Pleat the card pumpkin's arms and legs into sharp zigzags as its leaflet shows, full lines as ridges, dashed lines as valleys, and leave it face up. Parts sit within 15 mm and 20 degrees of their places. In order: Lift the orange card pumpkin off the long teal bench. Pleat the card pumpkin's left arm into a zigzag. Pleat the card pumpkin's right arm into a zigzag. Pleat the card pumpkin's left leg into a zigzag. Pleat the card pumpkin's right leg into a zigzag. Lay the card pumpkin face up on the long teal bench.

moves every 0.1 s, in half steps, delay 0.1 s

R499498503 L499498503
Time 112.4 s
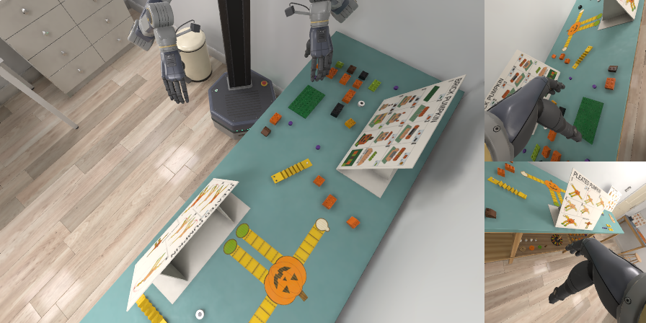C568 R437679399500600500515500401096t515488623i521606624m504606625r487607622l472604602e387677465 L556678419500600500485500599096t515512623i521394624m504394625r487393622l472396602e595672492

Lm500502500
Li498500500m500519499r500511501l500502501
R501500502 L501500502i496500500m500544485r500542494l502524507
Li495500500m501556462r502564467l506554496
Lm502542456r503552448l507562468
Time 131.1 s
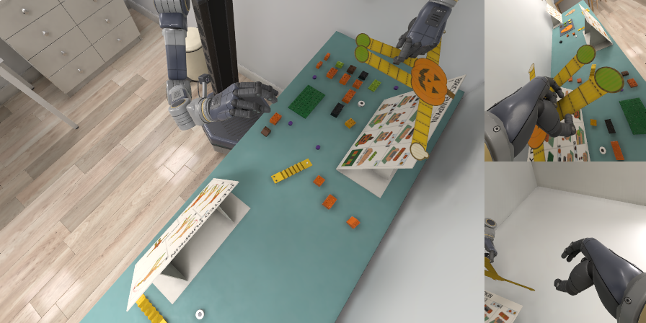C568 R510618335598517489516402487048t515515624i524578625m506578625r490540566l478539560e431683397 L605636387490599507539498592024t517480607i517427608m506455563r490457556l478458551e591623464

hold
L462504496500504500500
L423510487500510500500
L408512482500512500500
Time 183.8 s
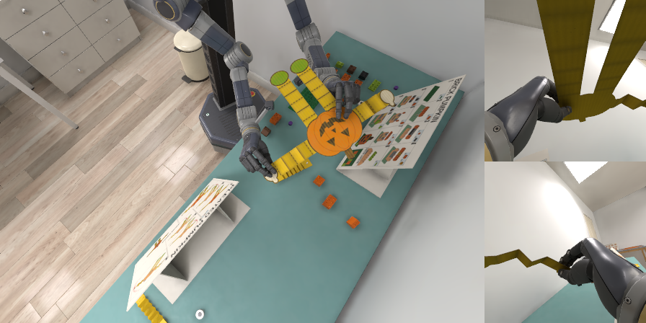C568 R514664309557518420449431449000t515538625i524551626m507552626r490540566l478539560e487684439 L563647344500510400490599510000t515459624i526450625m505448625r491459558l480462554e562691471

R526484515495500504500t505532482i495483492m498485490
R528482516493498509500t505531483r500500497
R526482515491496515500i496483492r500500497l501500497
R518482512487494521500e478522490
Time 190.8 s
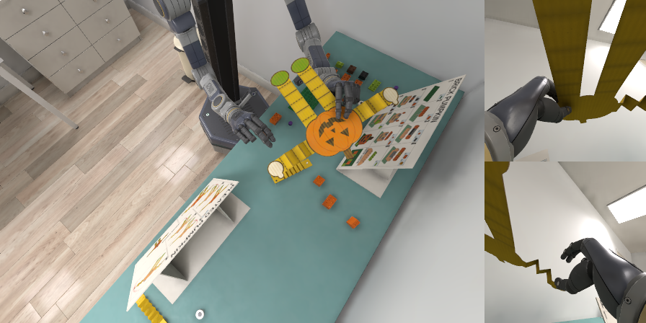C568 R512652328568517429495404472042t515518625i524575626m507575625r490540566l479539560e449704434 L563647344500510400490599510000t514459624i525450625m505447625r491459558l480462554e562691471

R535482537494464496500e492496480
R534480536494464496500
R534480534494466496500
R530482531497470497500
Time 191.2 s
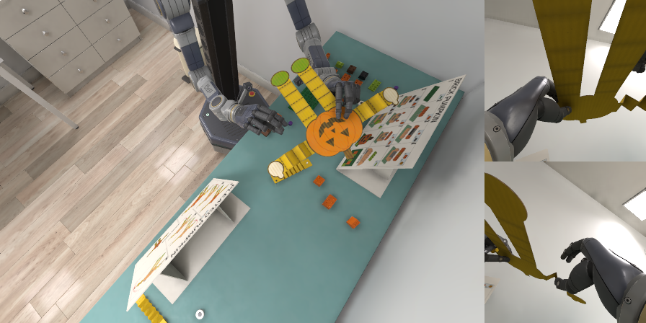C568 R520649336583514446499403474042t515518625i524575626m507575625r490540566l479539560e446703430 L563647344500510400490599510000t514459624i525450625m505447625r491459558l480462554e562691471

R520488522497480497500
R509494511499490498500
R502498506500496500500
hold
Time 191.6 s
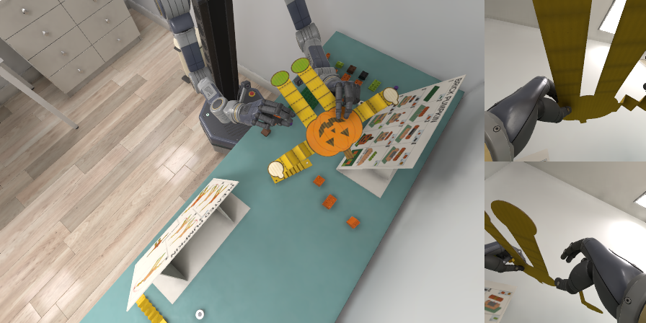C568 R525646341591511459501403476042t515518625i524575626m507575625r490540566l479539560e447702427 L563647344500510400490599510000t514459624i525450625m505447625r491459558l480462554e562691471

hold
R530508490504502494500t500506500i500494500m500495500
R563518480508502488500
R571518479506502489500i500494500
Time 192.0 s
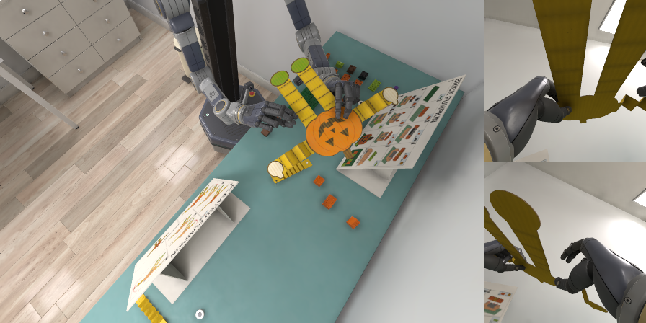C568 R529648339591509459498403474037t515520625i524572626m507573625r490540566l479539560e449701426 L563647344500510400490599510000t514459624i525450625m505447625r491459558l480462554e562691471

R559512480504502494500t500505500i500494500m500495500
R547506483503502497500t500504500i500494500m500495500
R539502484t500505500i500494500
R523500493t500505500i500493500m500495500
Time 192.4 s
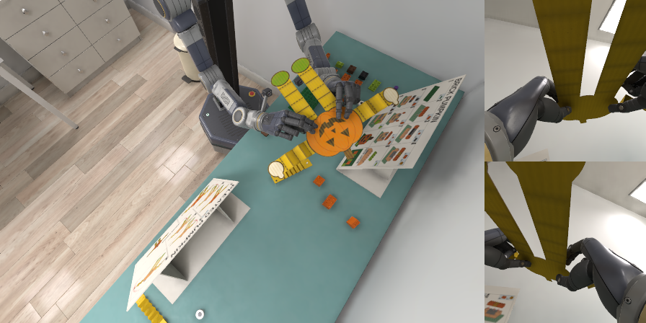C568 R542650334591506459493404471025t515526625i524565626m507567625r490540566l479539560e459698424 L563647344500510400490599510000t514459624i525450625m505447625r491459558l480462554e562691471

Rt500505500i500494500m500495500
Rt500505499i500493499m500495500
Rt500505500i500493500m500495500
Rt500505500i500494500m500495500
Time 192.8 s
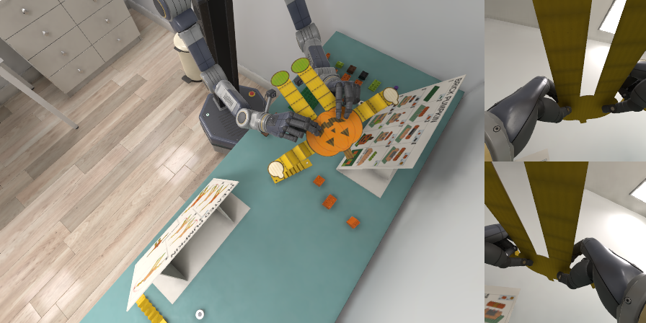C568 R544650334591506458493404471012t515532624i524557625m507561625r490540566l479539560e461696423 L563647344500510400490599510000t514459624i525450625m505447625r491459558l480462554e562691471

Ri500494500m500495500
Rt500505500m500495500
Rt499505500m500495500
R498498501t499505500m500495500
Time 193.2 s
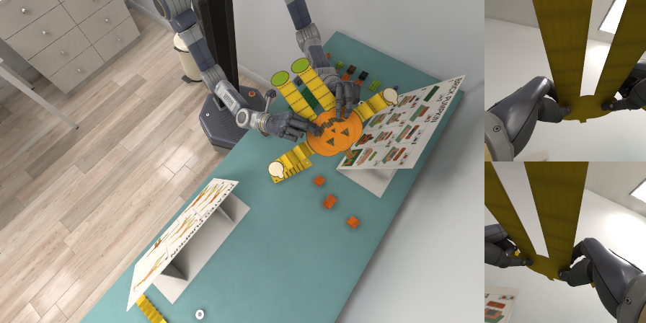C568 R544650334591506458493404471002t515537625i524551626m507555625r490540566l479539560e461696423 L563647344500510400490599510000t514459624i525450625m505447625r491459558l480462554e562691471

Rt500506498i498495498m499498499
Rt502518492i496488495m499494495r500500498l500500498
Rt504529485i495483492m499488492r500500497
Rt504531484i495482492l501500497
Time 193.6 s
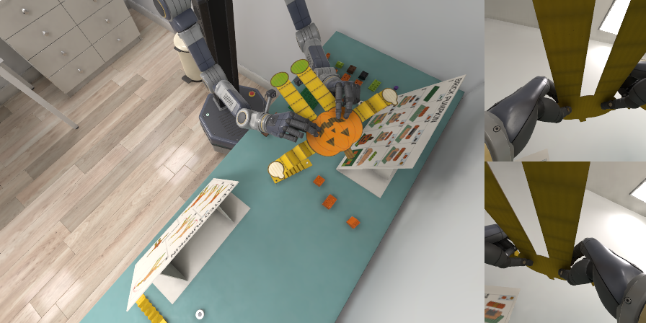C568 R544650334591506458493404471000t515540624i523550626m506552624r490540565l479539559e462696423 L563647344500510400490599510000t515459624i525450625m505447625r491459558l480462554e562691471

Ri495481491m498488494r500500497
Rr500500497l501501497
hold
Rr500500498l501499498
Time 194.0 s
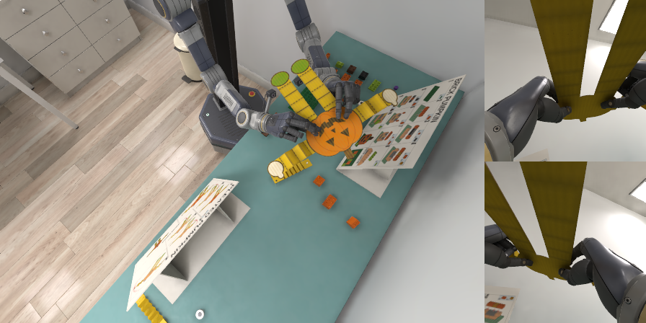C568 R544650334591506458493404471000t515540624i524550626m508551624r491540561l479540556e462696423 L563647344500510400490599510000t515459624i525450625m505447625r491459558l480462554e562691471

Rl501498499
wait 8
L498498505t502483493i497508496m500508496l499500500
L498496510t500499500i500501500m500501500l500500501
L499496513t500501500i500498500m500499500l501500500
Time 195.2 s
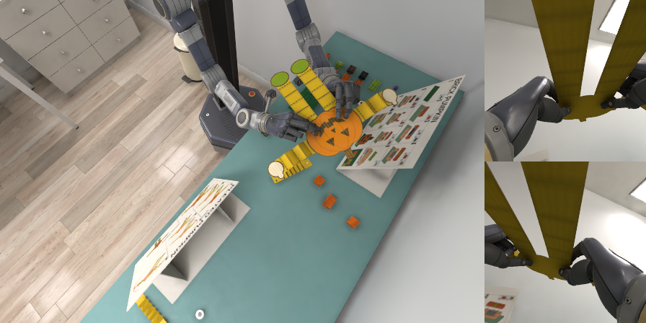C568 R544650334591506458493405471000t515540624i524550626m508551624r491540560l480538554e462696423 L563647344500510400490599510000t515459624i525450625m505447625r491459558l480462554e562691472

L500496522t500502500i500497500m500497500l501500500
L499496535t500502499i501495500m500496499
L498494546t500506499i501488499m500492500r500500502l500500501
L499492555500502500500t501516499i501475499m500484500r500501504l500500502
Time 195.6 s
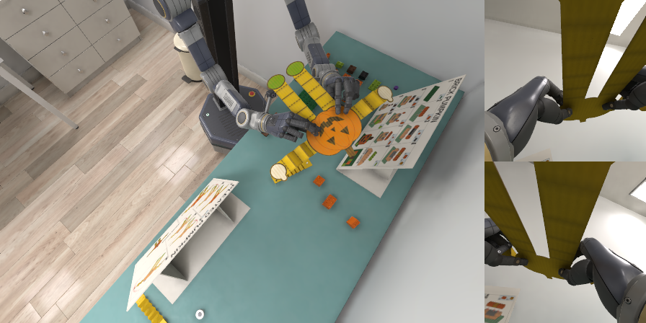C568 R544650333591506458493405471000t515540624i524549625m508551624r491540560l480538554e462696423 L563646349500510400490599510001t514463625i525450626m505444625r490459558l480462554e561693475

L498492557500504500500t501521500i499478499m501481501l500499504
R498498501496498502500 L498494553498508501500t500515500i499484499m501486500
R497496499494496502500 L500496546498512501500t500507500i498494500r500500502l500499503
R498494496493494503500 L499498535496518502500t500501500r500500502
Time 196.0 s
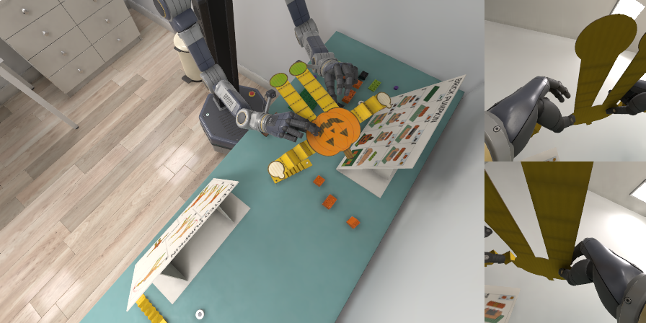C568 R544650334591506459494404472000t515540624i524549625m509551624r491540560l480538554e461696423 L563645361497509400490599509041t515482624i525426625m505425625r491460562l479461557e563696485

R499494498491494504500 L496498528496524502500e570456532
R498494496490494502500 L497500523496526500500r500500502l500500501
R497492497488494503500 L498502522496528500500r499500502
R497492497489494505500 L496502521496528500500
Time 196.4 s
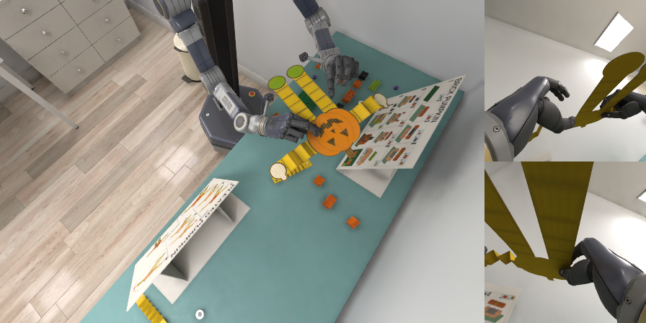C568 R544650333592506462497403477000t515540624i524549625m509551624r491540560l480538554e461694419 L562645367484507402490599508044t515483624i524424625m506424625r491460563l479461559e576688493

R497492497491494504500 L495502519495528498500r500500502
R497492497490492502500 L495502519495528498500
R497494497491494504500 L495502519495528498500
R498494496491494504500 L494502518497528497500
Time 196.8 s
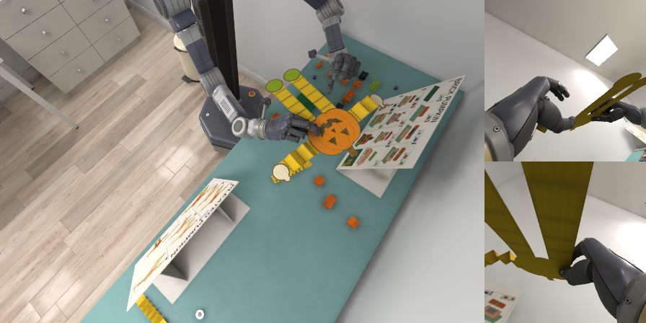C568 R544648332594505467501401486000t515540624i524549625m509551624r491540560l480538554e461692415 L561645372461503408493600506044t515483624i524424625m506424625r490460566l479461560e586678495

R497494499493494503500 L494502516498526496500
L496500510498516496500
L496498506499508498500
hold
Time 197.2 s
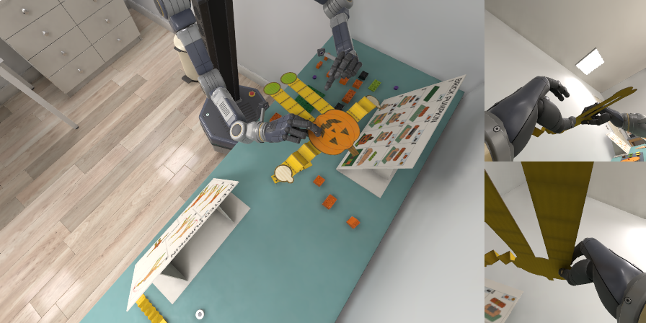C568 R544647331595506470503400491000t515540624i524549625m509551624r491540560l480538554e461690412 L560646375446502416496600505044t515483624i524424625m506424625r490460566l479461560e590671494

R498498501
hold
hold
L478508472494498507500t500496500i500504500m501504500
L459516448489498511500t500495500i500505500
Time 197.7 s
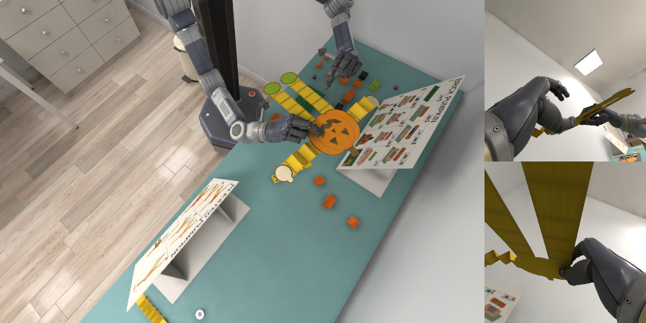C568 R544647331595506470503400491000t515540624i524549625m509551624r491540560l480538554e461690412 L560646375445502417496600505044t515483624i524424625m506424625r490460566l479461560e591670494

L452518442491498510500m500504500
L459510448494496507500t500496500i500504500m500504500
L467502457t500497500i500504500m500504500
L473498466499498503500t500497500i500504500m500504500e486494456
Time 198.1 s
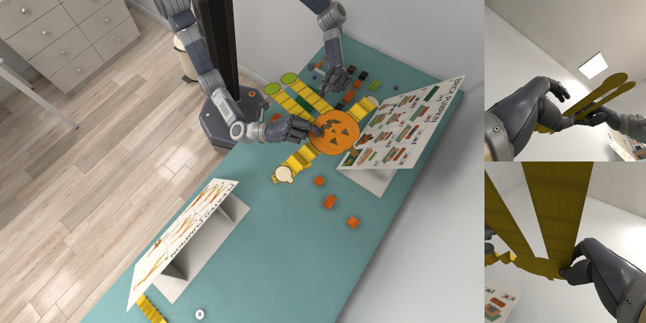C568 R544647331595506470503400491000t515540624i524549625m509551624r491540560l480538554e461690412 L551649363446493416489599499034t515478624i524429625m506428625r490460566l479461560e583677480

L485496480t500496500i500504500m500504500e493492473
L493498494500500500500t500496500i500504500m500504500e497498488
Lt500496500i500504500m500504500
Lt500496500i500504500m500504500
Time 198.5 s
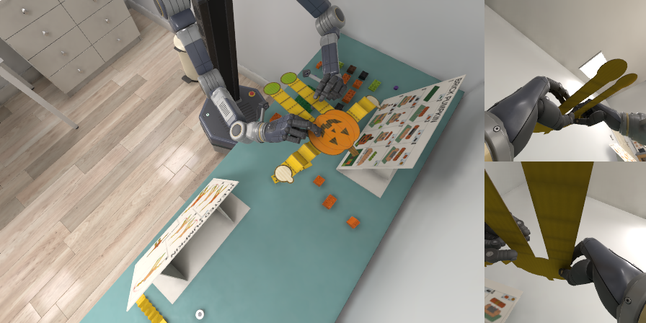C568 R544647331595506470503400491000t515540624i524549625m509551624r491540560l480538554e461690412 L548649358447492416488599498025t515474624i524434625m506433625r490460566l479461560e581676475

Lt500496500i500504500m500504500
Lt500496500i500504500m500504500
Lt500496500i500505500m500504500
Lt499496500i500505500m500504500
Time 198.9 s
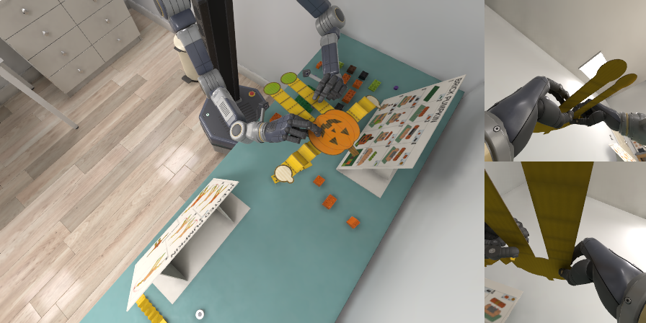C568 R544647331595506470503400491000t515540624i524549625m509551624r491540560l480538554e461690412 L548649358447492416488599498015t516469624i524439625m506438625r490460566l479461560e581676475

Lt499496500i500505500m500504500
Lt500496500i500505500m500505500
Lt500496500i500505500m500505500
Lt500496500i500505500m500505500
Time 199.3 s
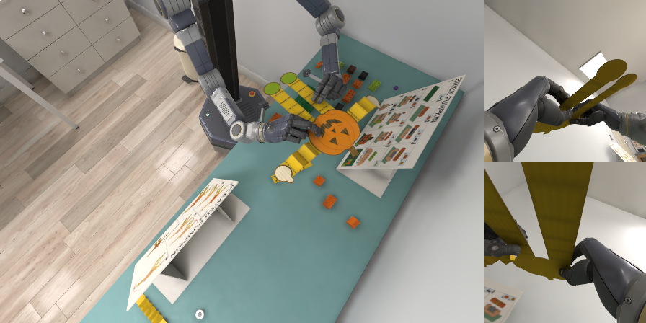C568 R544647331595506470503400491000t515540624i524549625m509551624r491540560l480538554e461690412 L548649358447492416488599498005t515465624i524445625m506443625r490460566l479461560e581676475

L499498503t500496500m500505500
L500496500t500495500
L502492499t501488496i498506498m499504498r500500499l500500499
L502490499t503477490i496511495m499509494r500500497l500500497
